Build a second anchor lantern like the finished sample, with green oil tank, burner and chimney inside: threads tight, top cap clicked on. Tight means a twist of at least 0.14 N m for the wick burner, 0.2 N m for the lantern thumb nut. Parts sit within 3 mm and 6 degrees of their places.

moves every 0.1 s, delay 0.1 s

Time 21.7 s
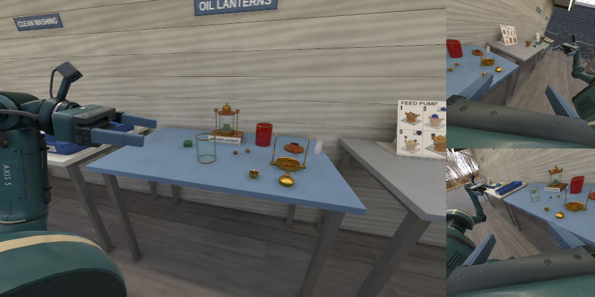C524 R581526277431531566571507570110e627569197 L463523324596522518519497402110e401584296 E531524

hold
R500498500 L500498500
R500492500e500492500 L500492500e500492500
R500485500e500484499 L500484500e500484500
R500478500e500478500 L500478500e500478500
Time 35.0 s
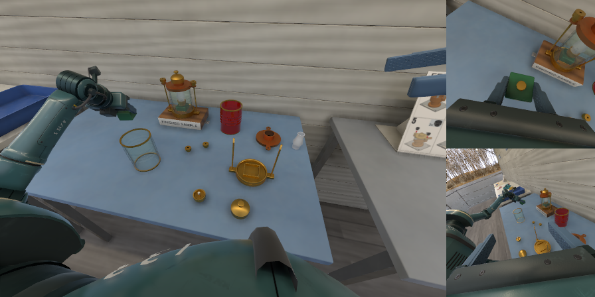C544 R560516303414531542546507589110e628560241 L410576383497573568600500504049e389570282 E513544

L547485477500504499500
L548491474500503500500
L547494471500503500500
L546497469500503500500e513510507
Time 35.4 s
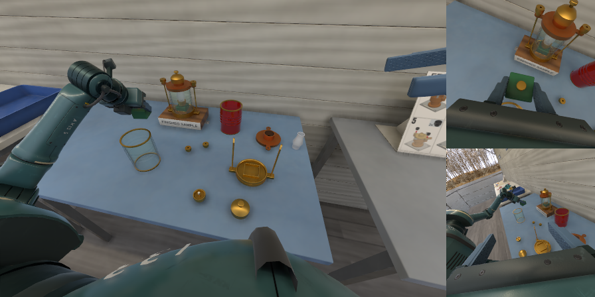C544 R560516303414531542546507589110e628560241 L430570373500573568600500499049e392571285 E513544

L545500468500503499500e514510507
L545503468500503499500e508500508
L544505467499503500500e501489511
L543507467499503500500e500485513
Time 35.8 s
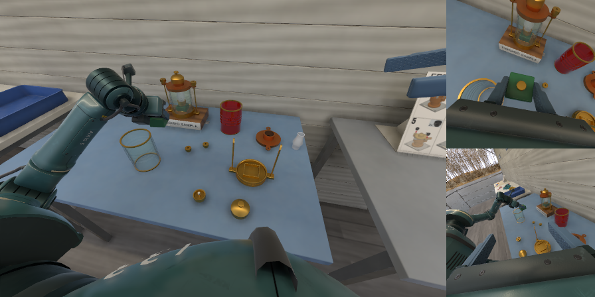C544 R560517303414531542546507589110e628560241 L449570360503572569600500495049e396574288 E513544

L543509467499504500500e506486516
L544511467e512489520
L545514468499503500500e518491523
L545515469500504499500e524492523
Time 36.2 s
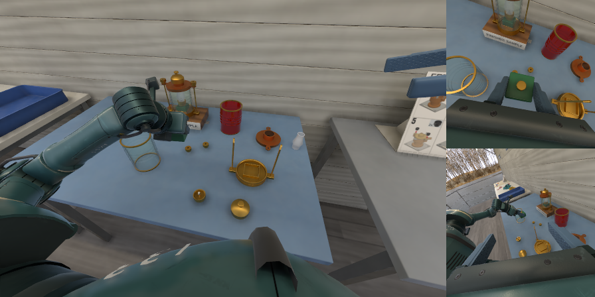C544 R560517303414531542546507589110e628560241 L468573346506573568600500491049e399568295 E513544

L544516470500504500500e529492525
L545517472500503500500e535491527
L546519475499503500500e540490526
L546521479499504500500e541487524
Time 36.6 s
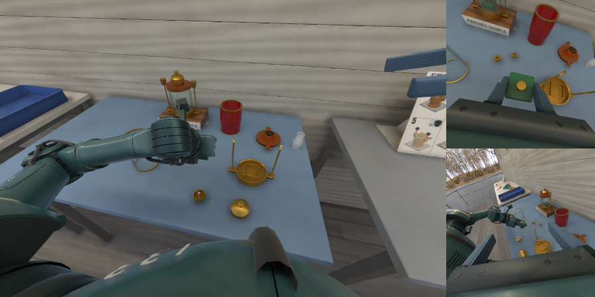C544 R560517303414531542546507589110e628560241 L487580334509572568599500487049e412564306 E513544

L547522483499504500500e544486522
L548523490500504500500e546484519
L548523497500504500500e545480516
L545521505500504500500e540478512
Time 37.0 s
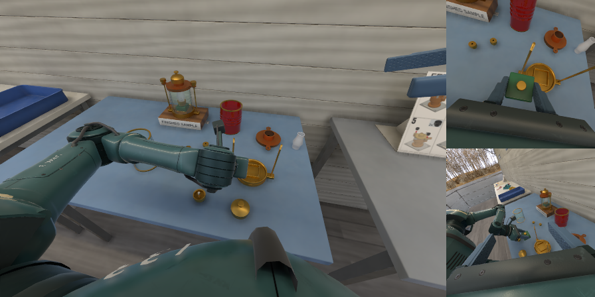C544 R560517303414531542546507589110e628560241 L507590327512573568598501482049e431559315 E513544

L540519511499503500500e533489506
L529513511499503499500e521499501
L517508508e510502500
L507503505
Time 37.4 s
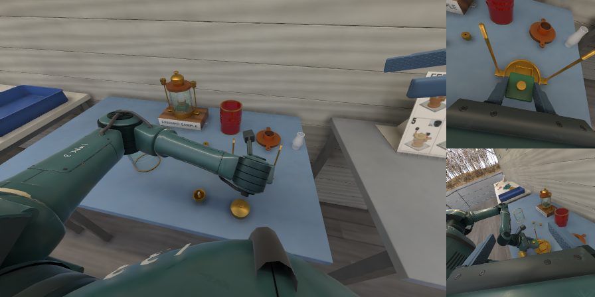C544 R560517303414531542546507589110e628560241 L524598331515573567597501478049e445554318 E513544

L503501502
hold
hold
L500500505
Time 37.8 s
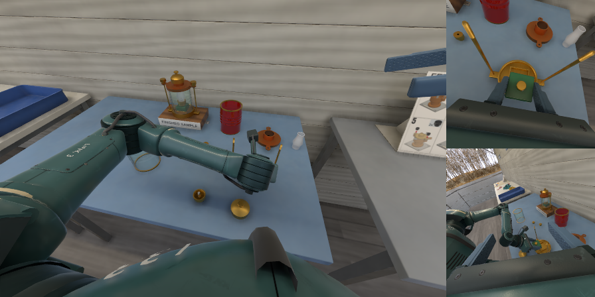C544 R560517303414531542546507589110e628560241 L526598332516573567597500477049e446554318 E513544

L501501510500499500500
L502503515500498500500
L503504516500497500500
L503504515
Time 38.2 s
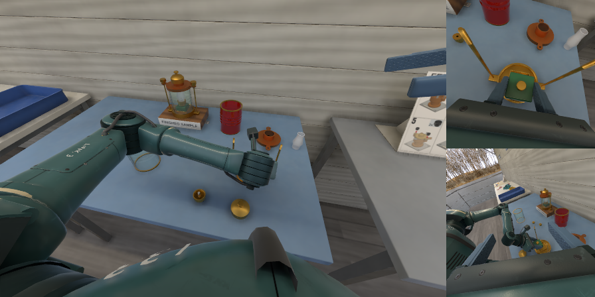C544 R560517303414531542546507589110e628560241 L526599336515573567598500478049e446554318 E513544

L502504512500498500500
L501505507
L501506503
L501508501
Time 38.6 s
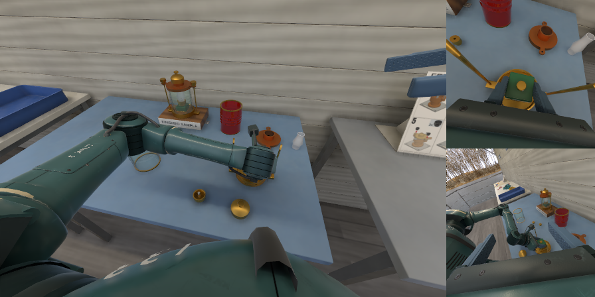C544 R560517303414531542546507589110e628560241 L527601341513573567598500481049e447555318 E513544

L500510500
L500512500
L499512500
L500511500
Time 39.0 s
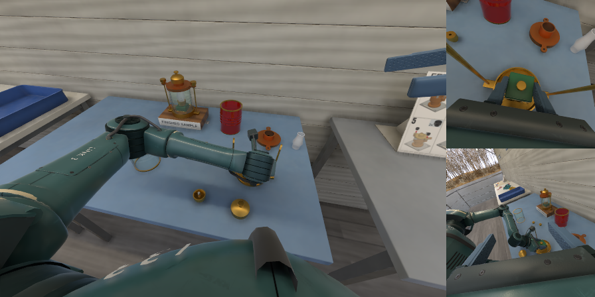C544 R560517303414531542546507589110e628560241 L527605341513573567598500481049e447557318 E513544

L500510499
L500506499
hold
hold
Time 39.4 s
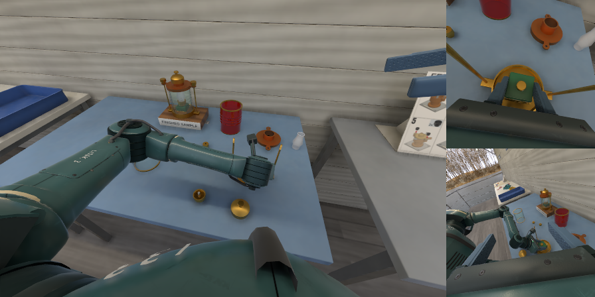C544 R560517303414531542546507589110e628560241 L527609341513573568598500481049e447559317 E513544

L500503499500500500513
hold
hold
L499502500
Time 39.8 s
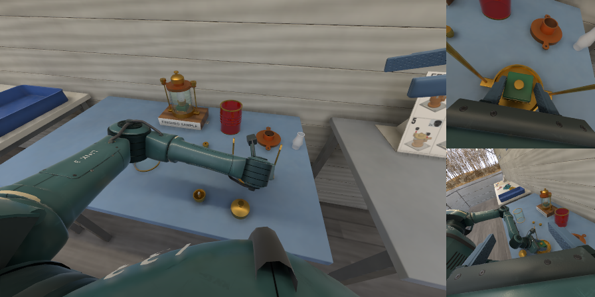C544 R560517303414531542546507589110e628560241 L527609341513572568598500481062e447559317 E513544

hold
hold
hold
L500496498
L499492495
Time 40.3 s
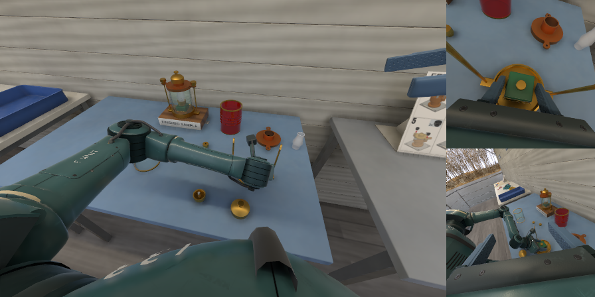C544 R560517303414531542546507589110e628560241 L527609341513573568598500481062e447559317 E513544

L497484491499500501500
L495478488498499501497
L491474483494498501500e495486504
L486474479490498501500e490485504
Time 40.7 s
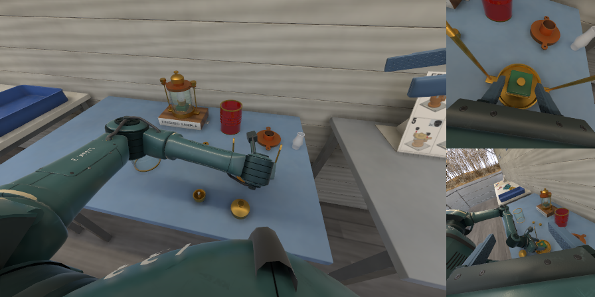C544 R560517303414531542546507589110e628560241 L526603338512574567598500482060e447557318 E513544

L479477477487497501500
L472483477484496502500
L467490477482495502500
L463496478482495502500
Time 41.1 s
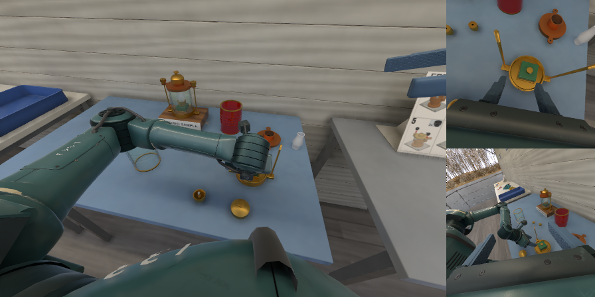C544 R560517303414531542546507589110e628560241 L517594328509584553599498486059e441552319 E513544

L460502480482495502500
L458507482482495502500
L457513484482495502500
L458517485482495502500
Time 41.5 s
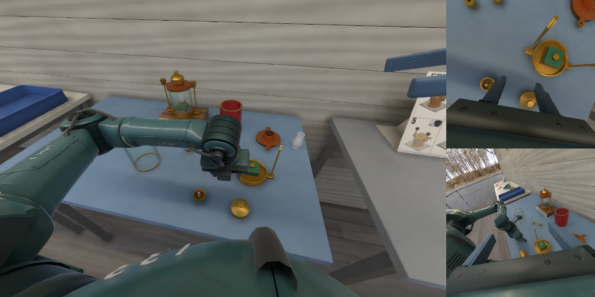C544 R560517303414531542546507589110e628560241 L501594320504595530600498493059e426553316 E513544

L462519487483496502500
L468518489485496502500
L477514492489497501500
L486509496493498501500
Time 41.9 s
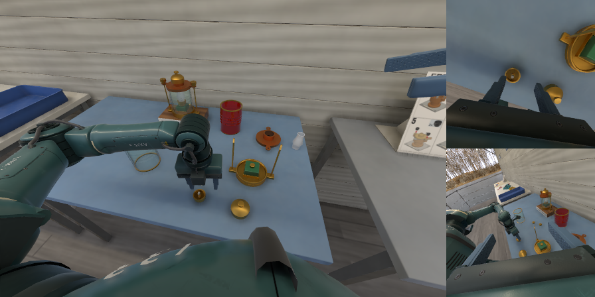C544 R560517303414531542546507589110e628560241 L485601314501600506600499500059e411556309 E513544

L493505498
hold
hold
hold
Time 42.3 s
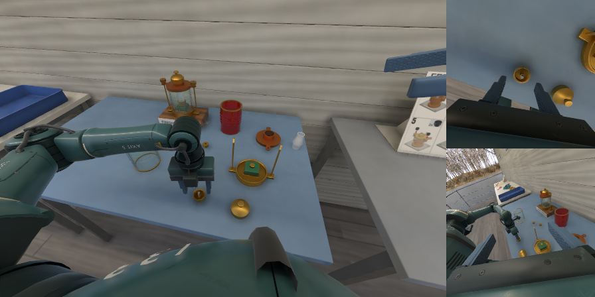C544 R560517303414531542546507589110e628560241 L481604313500600500600500501059e407556306 E513544

L501503503
L501508505
L501513504
L500516502499500500488
L500518501
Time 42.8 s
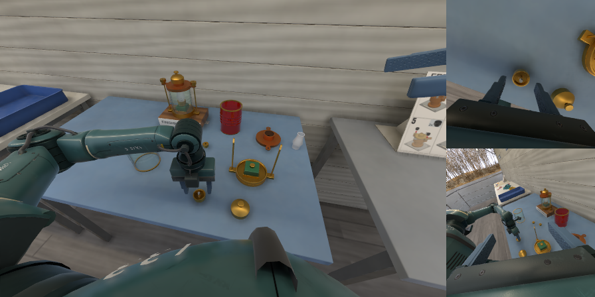C544 R560517303414531542546507589110e628560241 L482607314500600500600500502059e407558306 E513544

L500519500
L500512500
hold
hold
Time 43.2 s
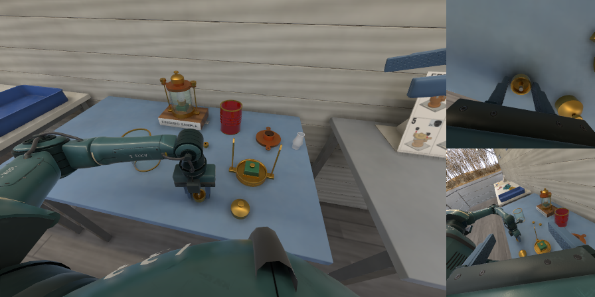C544 R560517303414531542546507589110e628560241 L481614314500600499600500502047e407560305 E513544

L500500500501500500487
hold
L500500500500500500500
hold
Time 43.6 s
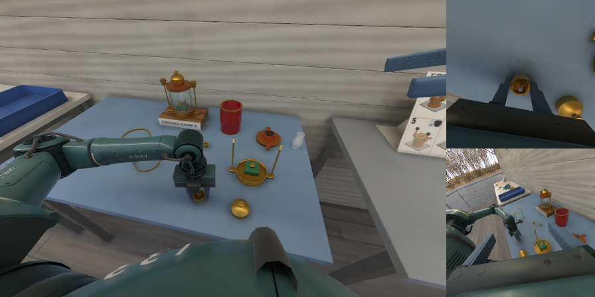C544 R560517303414531542546507589110e628560241 L482614314500600500600500502039e407560305 E513544

L500500500500500500494
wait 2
L500496500
L501491500
L504484503500498500500
L510478506500495500500
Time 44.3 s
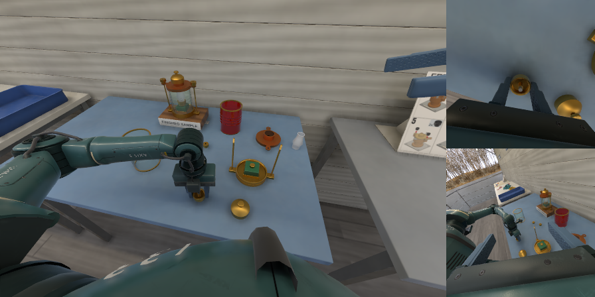C544 R560517303414531542546507589110e628560241 L482612314500600500600500502039e407560305 E513544

L520474512500491500500e521490515
L529475516500488501500e531490519
L537476520500485501500
L541478521500484500500
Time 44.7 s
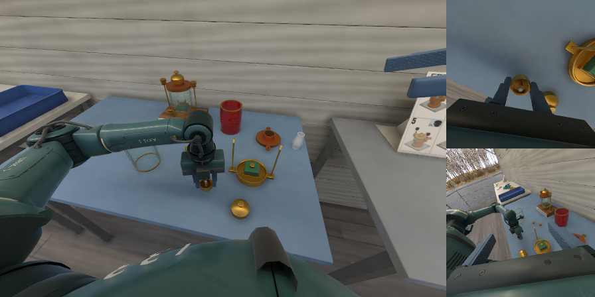C544 R560517303414531542546507589110e628560241 L489602319500600500599500514039e416556311 E513544

L543481521501483500500
L545485520501483500500e544487513
L545490520501483500500e544481511
L545495521501483500500e545484507
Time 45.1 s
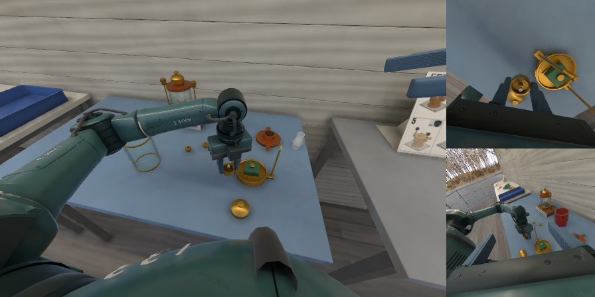C544 R560517303415531542546507589110e628560241 L507594327499600500593501537039e435552318 E513544

L542501520500484499500
L537505518500486499500
L527507514501490500500
L517506509501493500500
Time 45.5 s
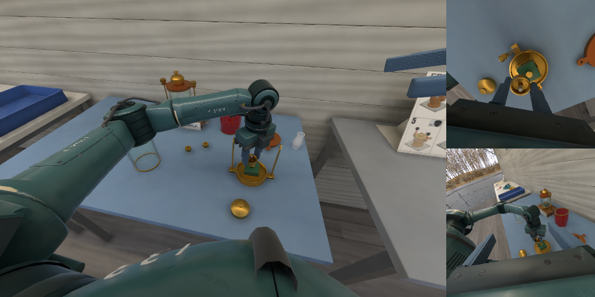C544 R560517303414531542546507589110e628560241 L525594336500600499582501558039e453548319 E513544

L507504505
hold
hold
hold
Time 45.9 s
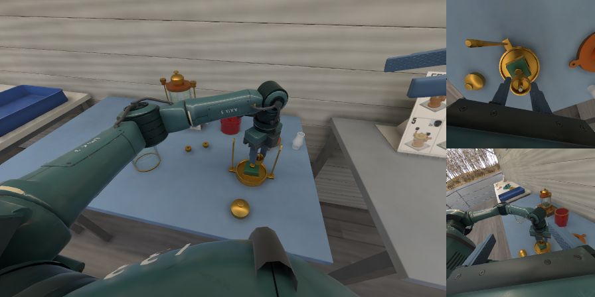C544 R560517303414531542546507589110e628560241 L529595338500600500578500563039e458548319 E513544

hold
L496501501
L493502502
L493504503
L495505502
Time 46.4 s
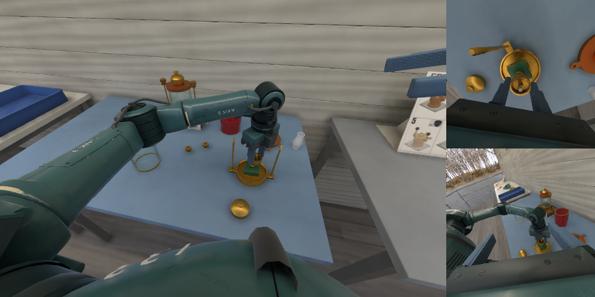C544 R560517303414531542546507589110e628560241 L528596339500600500578500563039e456549319 E513544

L498508501
L500510500
L500512500
L500511500500504500500
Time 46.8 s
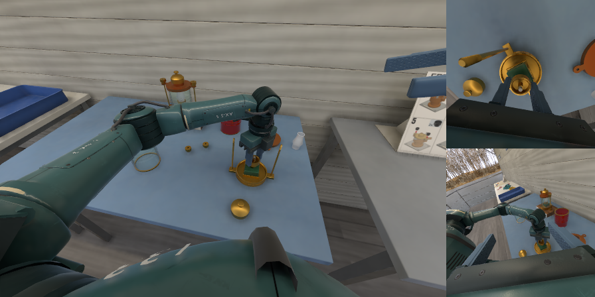C544 R560517303414531542546507589110e628560241 L527600339500600500578501563039e455550319 E513544

L500507500500522500500
L500504500500542500500
L500504500500553500500
L500503500499555500500
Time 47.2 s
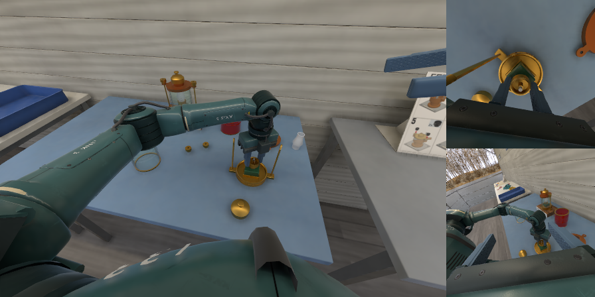C544 R560517303414531542546507589110e628560241 L527602340500600500596500527039e455551319 E513544

L500503500499555500500
L500503500499555500500
L500503500500555499500
L499504500500555499500
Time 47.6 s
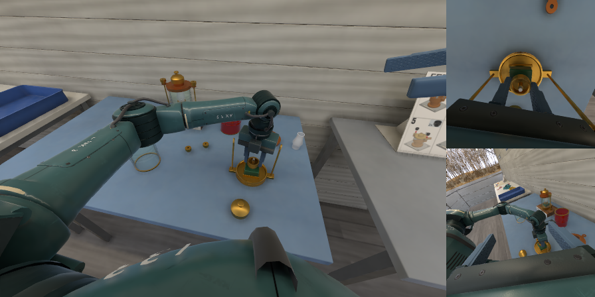C544 R560517303414531542546507589110e628560241 L527602340499600500587500450039e455549319 E513544

L499504500499556500500
L499504500499556500500
L499504500499555500500
L499504500499555500500
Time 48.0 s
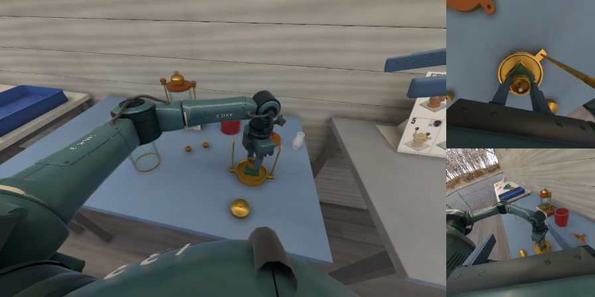C544 R560517303414531542546507589110e628560241 L527602339500600500524500403039e455547319 E513544

L499504500499555500500
L499504500499555500500
L499504501499555500500
L499504501499556500500
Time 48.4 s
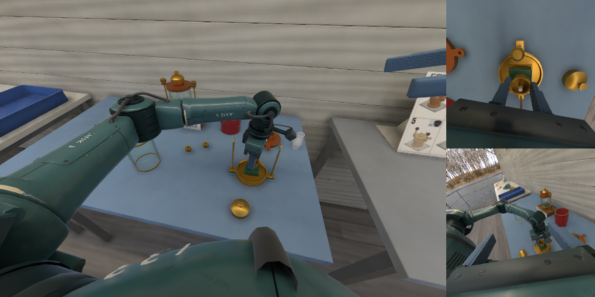C544 R560517303414531542546507589110e628560241 L527602339500600501448500415039e455545320 E513544

L499504501499555500500
L499504501499555500500
L499504501499555500500
L499504501499555500500
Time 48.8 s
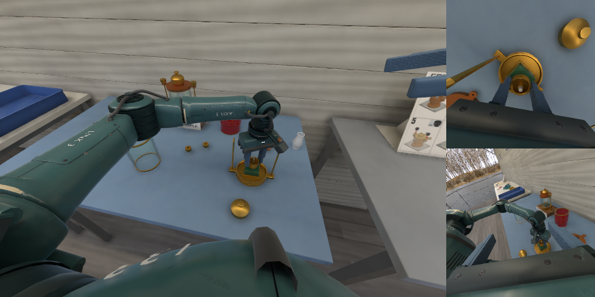C544 R560517303414531542546507589110e628560241 L527602339500600500402500478039e455544320 E513544

L499504501499555500500
L499504501499556500500
L500504501500556500500
L500504501500551500500
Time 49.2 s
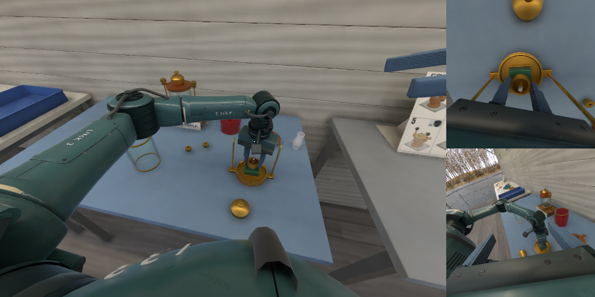C544 R560517303414531542546507589110e628560241 L527602339500600500416500555039e455543320 E513544

L500504501500533500500
hold
hold
hold
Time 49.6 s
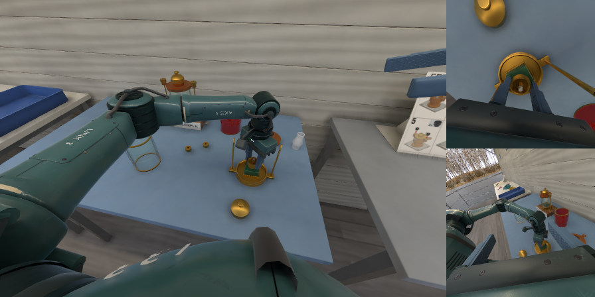C544 R560517303414531542546507589110e628560241 L527602339500600500443500582039e455543320 E513544

L500504501500479500510
L500503501500457500507
L500502501500447500500
L500499500500446501500
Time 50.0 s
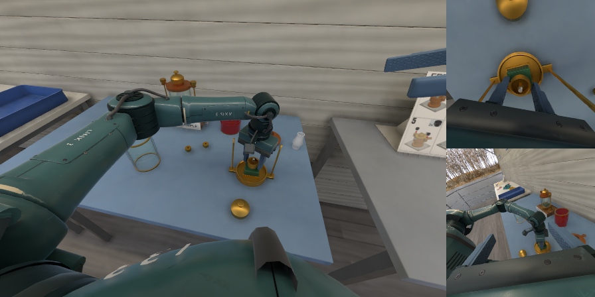C544 R560517303414531542546507589110e628560241 L527603339500600500416500554046e455543320 E513544

L500499500500446501500
L501500500501447500500
L500500500501447500500
L500500499500446500500
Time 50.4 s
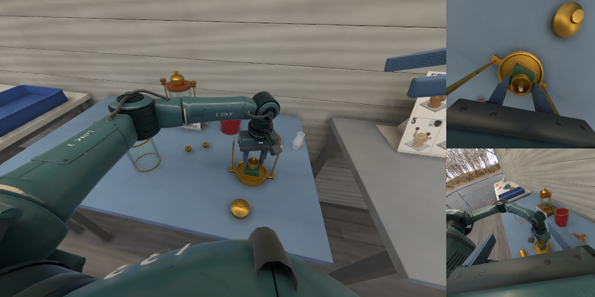C544 R560517303414531542546507589110e628560241 L527602339500600500402500479046e455544320 E513544

L500500500500446501500
L500500500500446501500
L500499500501447501500
L500499500501447500500
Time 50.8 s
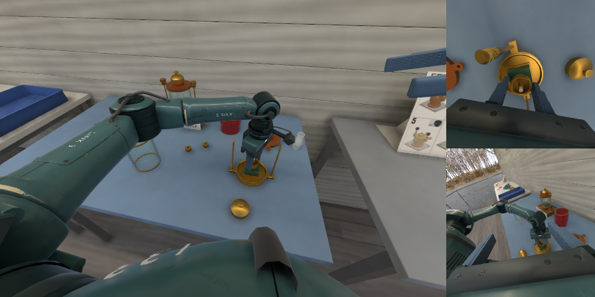C544 R560517303414531542546507589110e628560241 L527602339499600499446499416046e455545320 E513544

L500500500501447500500e499507499
L500500500500446500500
L500500500500446501500
L500500500500446501500
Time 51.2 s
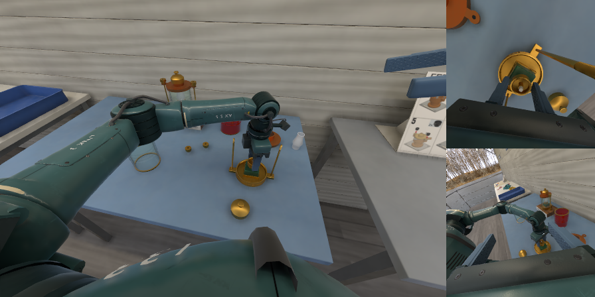C544 R560517303414531542546507589110e628560241 L527602339500600500521500402046e455547319 E513544

L500500500501446500500
L500499500501447500500
L500499500500447501500
L500500500500446501500
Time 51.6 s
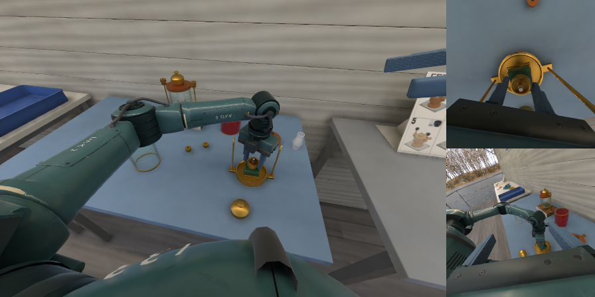C544 R560517303414531542546507589110e628560241 L527602339500600500584500445046e455548319 E513544

L500500499500446501500
L500500499501447500500
L500500500501447500500
L500500501500446501500
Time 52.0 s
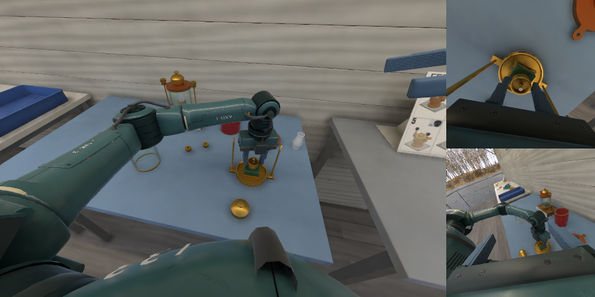C544 R560517303414531542546507589110e628560241 L527602339500600500598500520046e455550319 E513544

L500500500500446501500
L501500500500446501500
L500499500501447500500
L500499500501454500488
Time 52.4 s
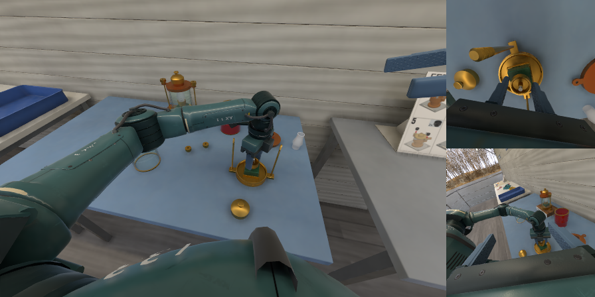C544 R560517303414531542546507589110e628560241 L527602339500600500555501584046e455552318 E513544

L500500499500490500500
L500501500499529500500
L500500500499550500500
L500500500500554500500
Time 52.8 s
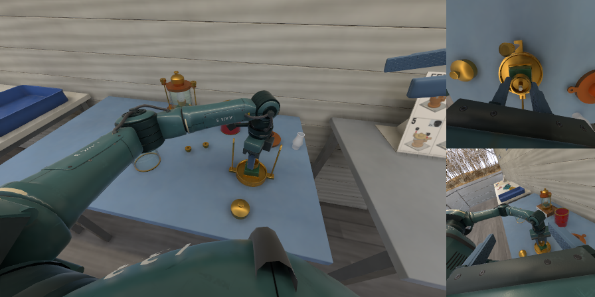C544 R560517303414531542546507589110e628560241 L527602339500600500556501583039e455552318 E513544

L500501500500554499494
L500501500499553499500
L500500500499553500500
L500500500500554500500
